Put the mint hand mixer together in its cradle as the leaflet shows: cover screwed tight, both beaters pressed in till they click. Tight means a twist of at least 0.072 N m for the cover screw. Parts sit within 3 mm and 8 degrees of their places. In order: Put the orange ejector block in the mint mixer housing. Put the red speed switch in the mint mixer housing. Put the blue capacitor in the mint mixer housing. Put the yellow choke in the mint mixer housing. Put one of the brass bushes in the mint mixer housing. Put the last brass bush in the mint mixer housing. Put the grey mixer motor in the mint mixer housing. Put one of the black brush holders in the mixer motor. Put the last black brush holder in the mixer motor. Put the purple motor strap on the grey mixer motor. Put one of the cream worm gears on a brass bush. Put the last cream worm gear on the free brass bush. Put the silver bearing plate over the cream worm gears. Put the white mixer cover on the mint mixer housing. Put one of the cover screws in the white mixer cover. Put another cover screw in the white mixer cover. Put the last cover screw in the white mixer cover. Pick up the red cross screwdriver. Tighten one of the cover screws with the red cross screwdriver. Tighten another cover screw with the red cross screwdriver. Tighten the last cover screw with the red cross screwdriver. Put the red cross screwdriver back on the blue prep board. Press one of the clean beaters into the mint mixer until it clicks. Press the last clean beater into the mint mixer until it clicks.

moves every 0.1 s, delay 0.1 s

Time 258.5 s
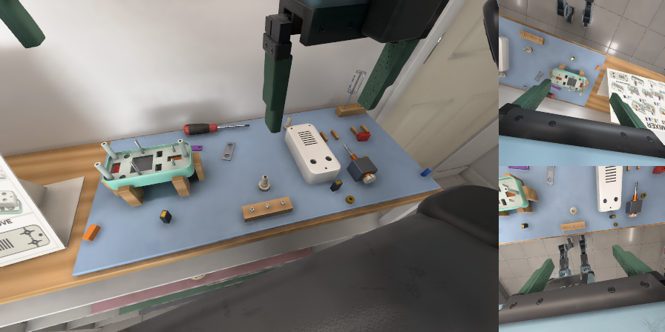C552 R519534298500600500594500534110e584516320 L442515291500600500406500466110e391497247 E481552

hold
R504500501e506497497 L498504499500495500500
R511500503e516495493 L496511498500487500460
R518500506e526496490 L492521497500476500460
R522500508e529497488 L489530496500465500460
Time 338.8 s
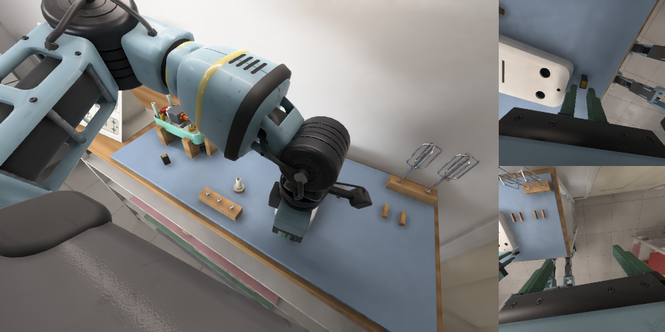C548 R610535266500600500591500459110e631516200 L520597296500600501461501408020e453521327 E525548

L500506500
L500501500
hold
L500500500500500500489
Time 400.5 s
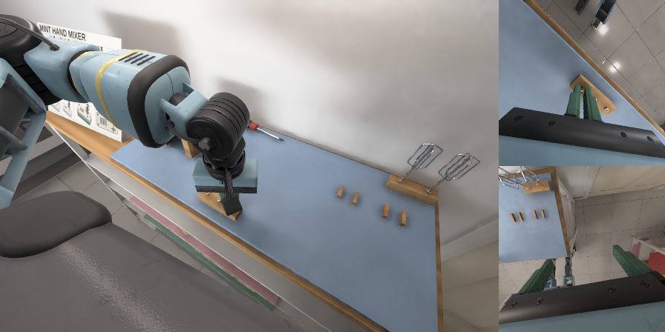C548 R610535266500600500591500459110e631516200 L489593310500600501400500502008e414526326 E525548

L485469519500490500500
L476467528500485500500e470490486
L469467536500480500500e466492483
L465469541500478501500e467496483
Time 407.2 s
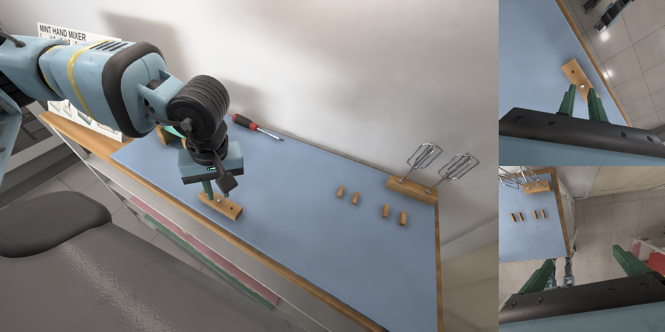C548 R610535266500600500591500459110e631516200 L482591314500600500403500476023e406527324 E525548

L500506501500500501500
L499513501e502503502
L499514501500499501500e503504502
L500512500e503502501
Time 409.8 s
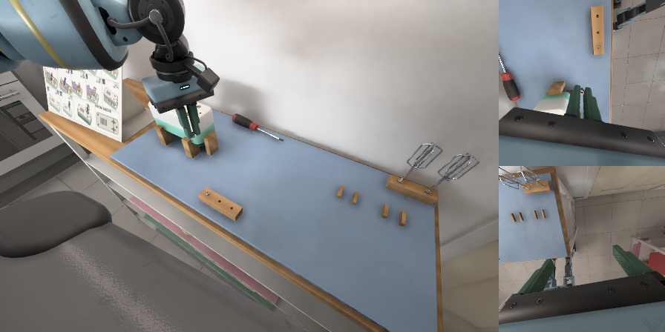C548 R610535266500600500591500459110e631516200 L464565345500600500428500431008e394522316 E525548

L470483554501474500500e503494500
L469485555501474500500e507495503
L469489555501473501500e512496506
L470494553501474501500e516496508
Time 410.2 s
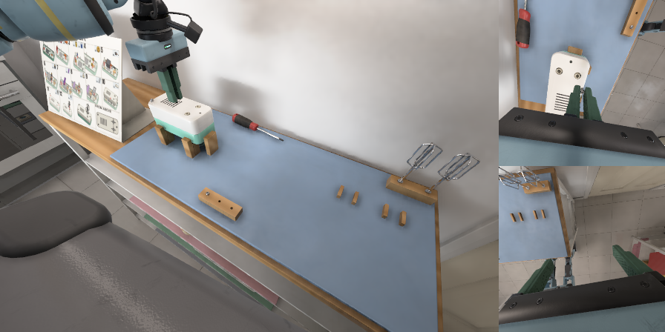C548 R610535266500600500591500459110e631516200 L451558368501600499460500408008e396520317 E525548

L473500548501477501500
L477506541501480501500
L483513530501485501500
L489519519501491501500
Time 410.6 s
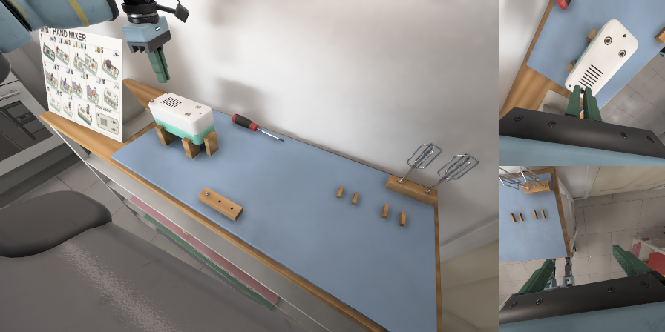C548 R610535266500600500591500459110e631516200 L440558386501600499492499400008e403520321 E525548

L495519509501496501500
L499516503
L501510501
hold
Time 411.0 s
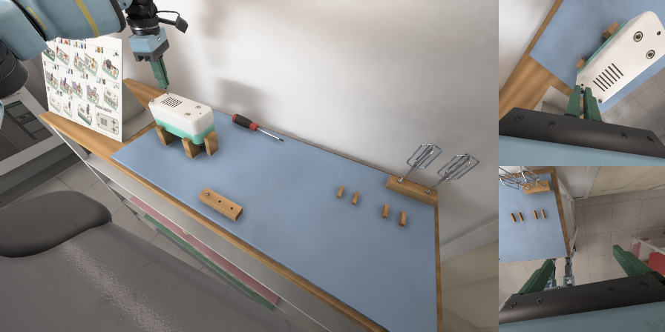C548 R610535266500600500591500459110e631516200 L438565390500600500498500400008e404523322 E525548

L500500500
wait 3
L501501500
L501504500
L501506500
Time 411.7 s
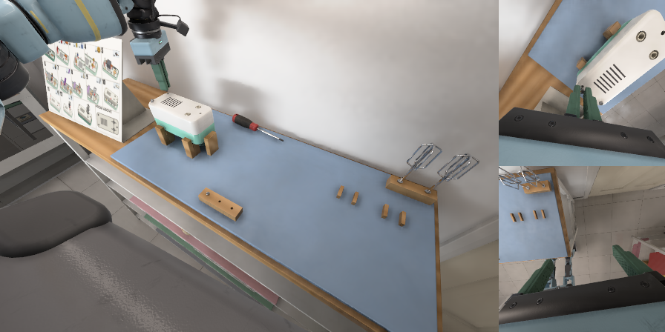C548 R610535266500600500591500459110e631516200 L438566390500600500498500400008e404523322 E525548

L500506500
L500505500
L500505500
L500505500
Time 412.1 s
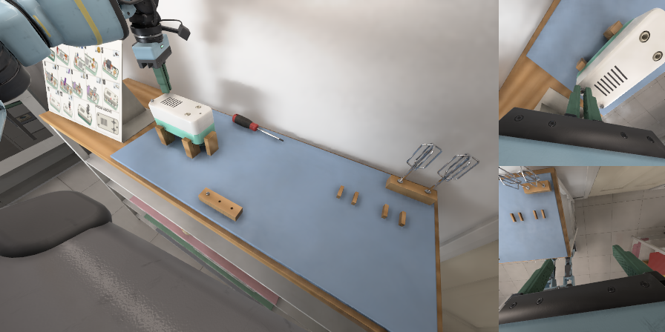C548 R610535266500600500591500459110e631516200 L438568390500600500498500400008e403524322 E525548

hold
hold
hold
L501499500500500500514
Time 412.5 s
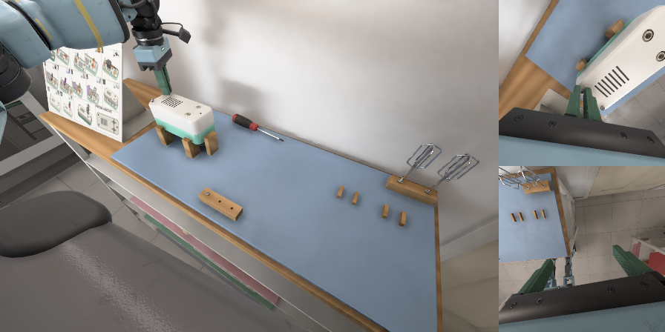C548 R610535266500600500591500459110e631516200 L438570390500600500498500400008e403525322 E525548

L501499500500500500510
hold
hold
L499498500
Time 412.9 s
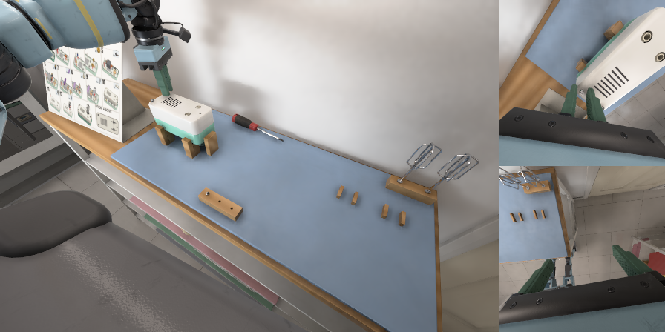C548 R610535266500600500591500459110e631516200 L438569390500600500498500400018e403524322 E525548

L499493499
L502486496500499500500
L506482490500497500500
L511482480500493500505
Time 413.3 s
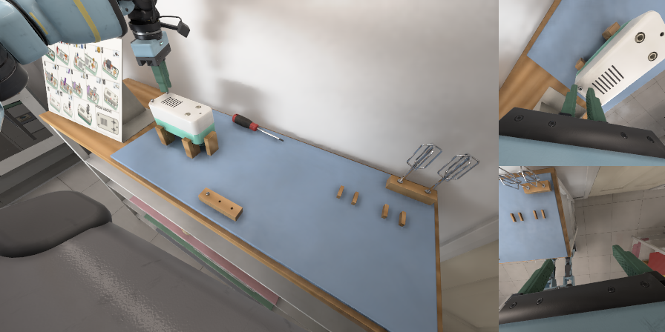C548 R610535266500600500591500459110e631516200 L439564388500600500500500400018e403522321 E525548

L517485468500489500500e485490489
L522490456500486500500
L527497447499484499500
L529503442499482499500
